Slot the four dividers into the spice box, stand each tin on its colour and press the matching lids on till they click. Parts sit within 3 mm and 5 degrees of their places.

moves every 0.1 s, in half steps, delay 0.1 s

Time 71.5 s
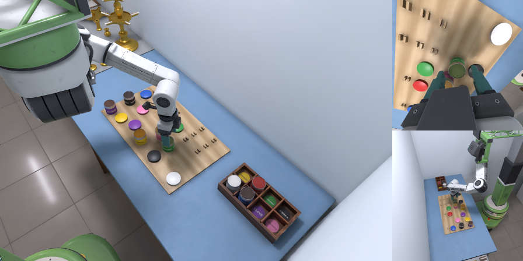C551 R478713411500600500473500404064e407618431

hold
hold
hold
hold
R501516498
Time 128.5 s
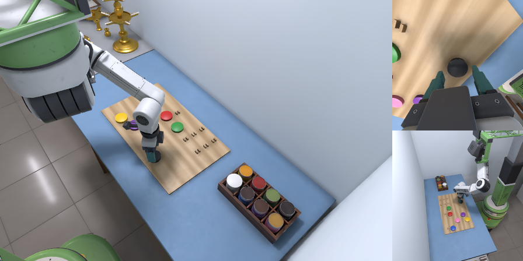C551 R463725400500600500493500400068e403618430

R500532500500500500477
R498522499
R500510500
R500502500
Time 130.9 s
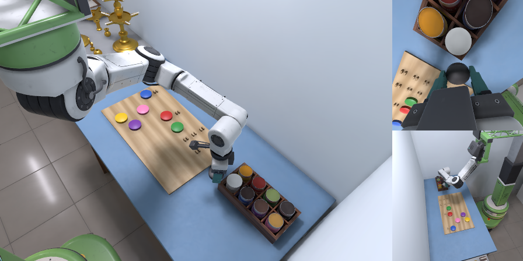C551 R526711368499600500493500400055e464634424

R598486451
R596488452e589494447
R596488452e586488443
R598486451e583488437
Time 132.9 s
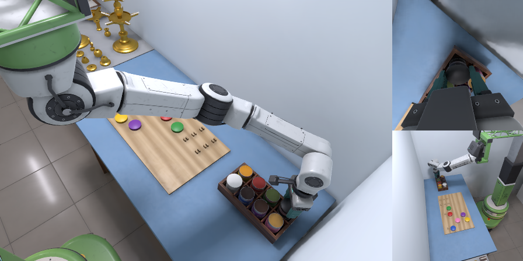C551 R583714340500600500493500400055e513631378

R499520502
R500526500
R500532500
R500530500
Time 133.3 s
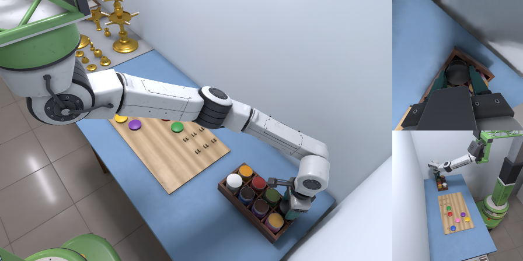C551 R583717340500600500493500400055e513633377

R498530499
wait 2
R500520500
R500514500
R500506500
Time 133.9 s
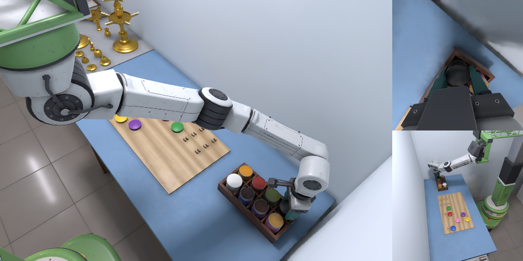C551 R583717340500600500493500400055e513633376

R500500500500500500510
hold
hold
hold
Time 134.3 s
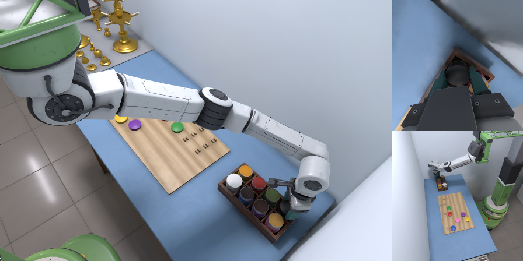C551 R583717340500600500493500400058e513633376

R500498500
hold
hold
hold
R500484500e502488510
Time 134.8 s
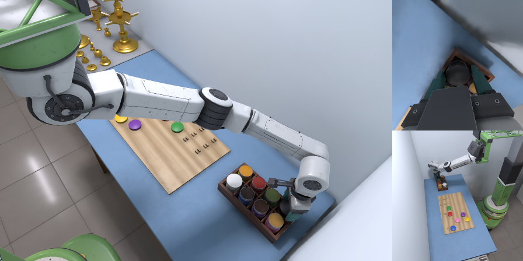C551 R583717340500600500493500400065e513633376

R497466501500500500503e501480521
R488442512e493476543
R475430526e484476563
R452446550e463486584
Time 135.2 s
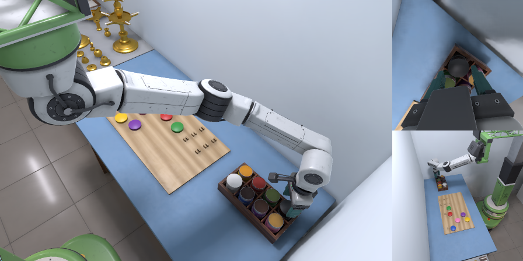C551 R582709342500600500493500400066e513630381

R432478570e442502594
R420502580e428514592
R418514581e421518584
R420518582e418516576
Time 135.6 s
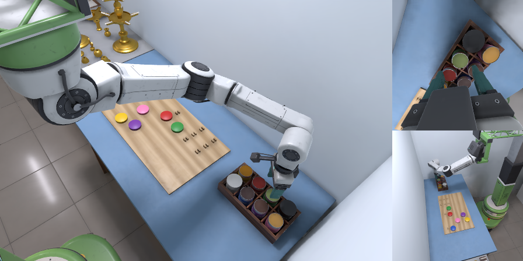C551 R569704354500600500493500400068e502629400

R420520580e417514569
R420520580e413510563
R420518580e411508558
R420518580e409504552
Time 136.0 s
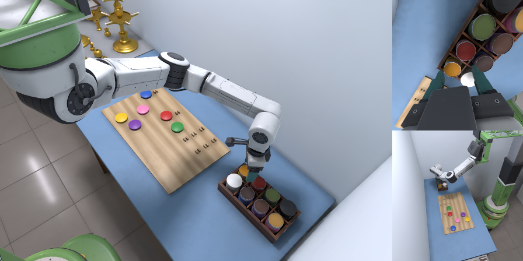C551 R550708373500600500493500400068e484632415

R420520582e407502547
R420518582e405498542
R420518580e406496535
R420518580e404494530
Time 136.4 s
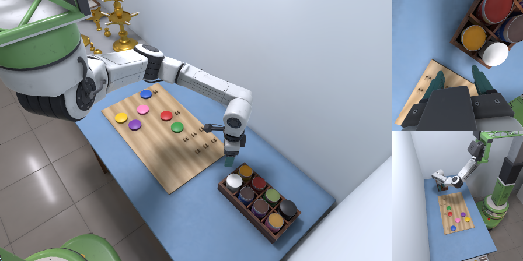C551 R535712388500600500493500400068e464633425

R420518582e407492525
R420518580e407490518
R420518580e412488514
R420518580e413486510
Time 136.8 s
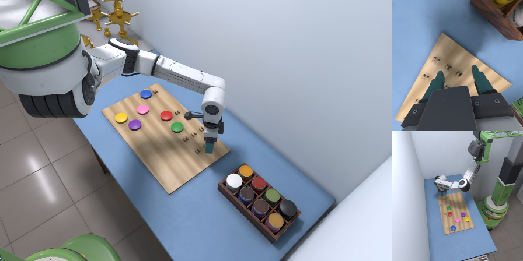C551 R516717408500600500493500400068e443632430

R421518582e416488505
R422518581e420488500
R420518580e427488496
R425516575e434486495
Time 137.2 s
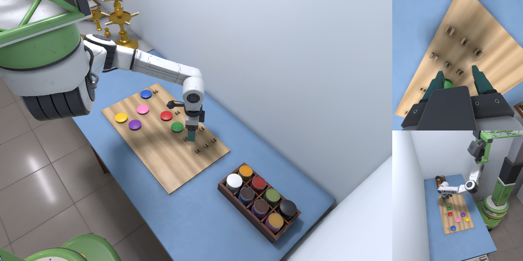C551 R502720423500600500493500400068e426629431

R432516570e443490493
R449512551e461494493
R467506533e476496495
R484502515e490498498
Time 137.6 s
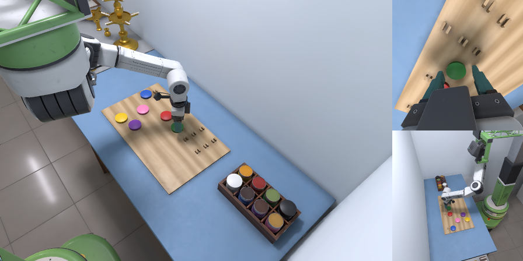C551 R487723438500600500493500400068e414627430

Re496498500
hold
hold
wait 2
R501514498
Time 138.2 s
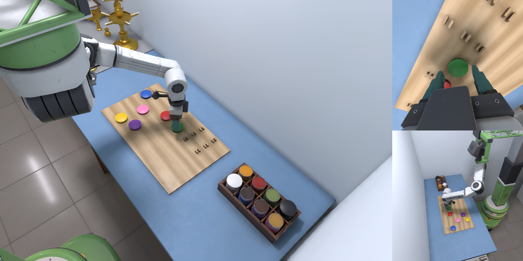C551 R485724439500600500493500400068e413627430

R499528497
R499534497
R500530500500500500477
R500522500
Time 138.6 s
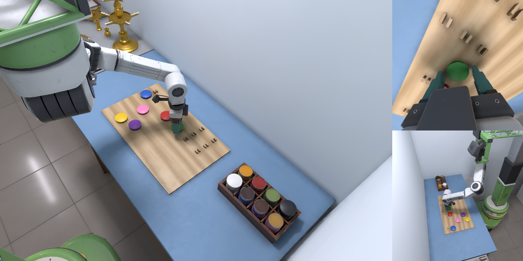C551 R485729439500600500493500400068e414630429

R500510500
R500504500
hold
hold
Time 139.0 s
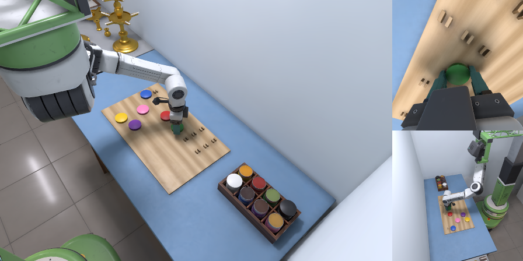C551 R485732439500600500493500400056e414632428

hold
hold
R502488496
R509474491
R525462474
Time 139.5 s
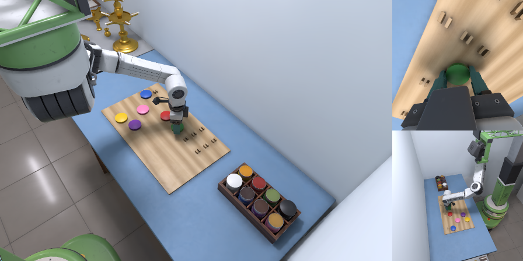C551 R486730438500600500493500400055e414631428

R545460455e527486513
R562466439e547492513
R572474428e559502510
R576480423e568510506
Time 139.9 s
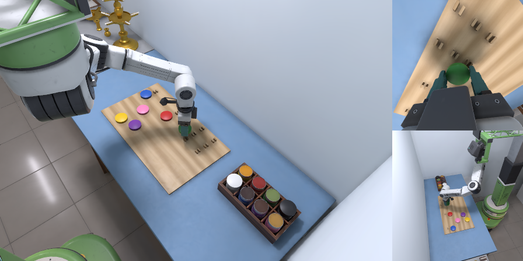C551 R496723428500600500493500400055e420629430

R576480423e572512501
R575480425e574512497
R575480425e578512495
R575482425e582510490
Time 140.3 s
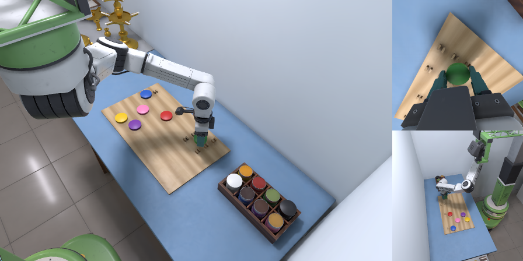C551 R512718412500600500493500400055e435631431

R575482425e584508486
R577482426e586508481
R576482423e586508477
R575480425e586506472
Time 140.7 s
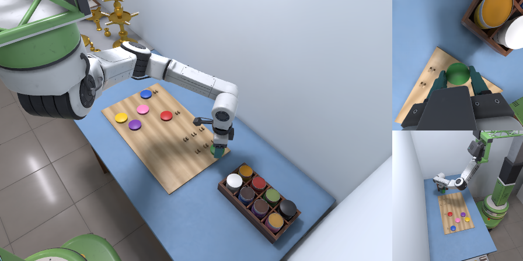C551 R526715398499600500493500400055e453633428

R575480425e588502468
R575480425e589500462
R576480423e587498457
R575482425e585496451
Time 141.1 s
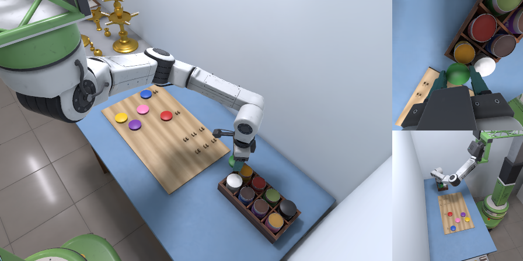C551 R543711382499600500493500400055e472634421

R575482425499500497500e583494446
R575484425e583490442
R575486425
R571492429
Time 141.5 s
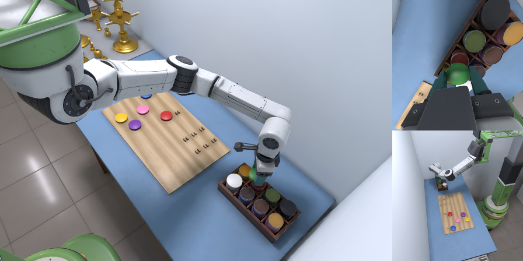C551 R561707364500600500493500400055e490632410

R563498437
R543508456
R524514476
R510510494
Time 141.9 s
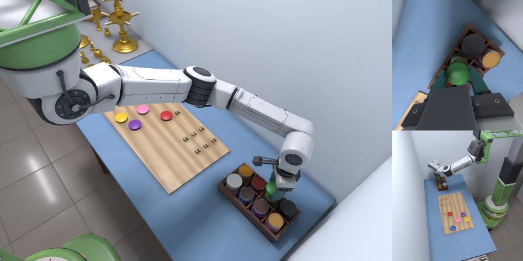C551 R572708352500600500493500400055e503631396

R501504498
hold
hold
R500514500
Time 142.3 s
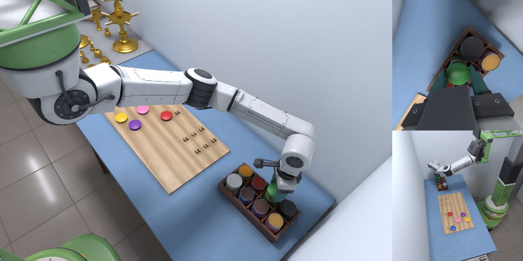C551 R573709352500600499493500400055e504632395

R498526499
R498528499
R500524500
R500520500
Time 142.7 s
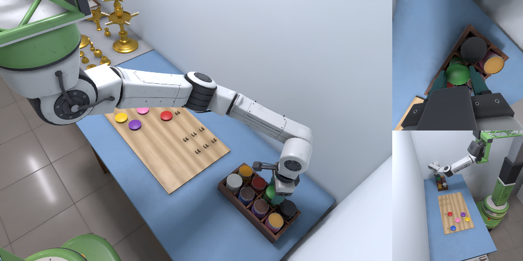C551 R573714352500600500493500400055e504634393

R498520499
R500528500e505504489
R500532500502500501500e504506486
R500532500e501510487
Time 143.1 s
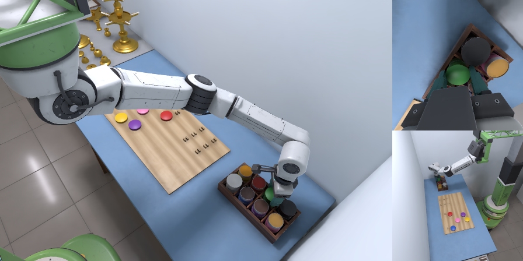C551 R573717352500600499493500400055e504635392

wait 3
R499518502
R500512500
R500506500
R500500500500500500510
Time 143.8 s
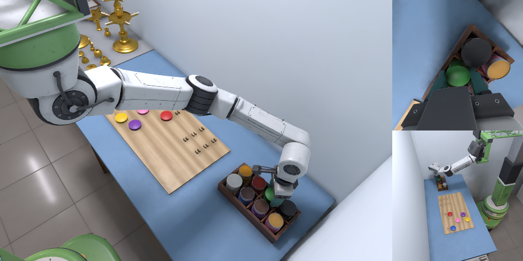C551 R573718352500600500493500400055e504635391

hold
R500498500
hold
hold
hold
